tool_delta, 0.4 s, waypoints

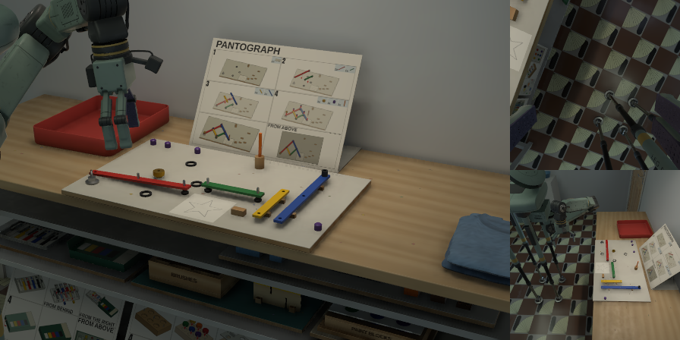R -227 489 1308, 13 99 -6, -5 -6 -100, 120. Base. Camera 753, 0 39 92, 100 0 0

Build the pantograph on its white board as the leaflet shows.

R480429494517513510448 B500499500
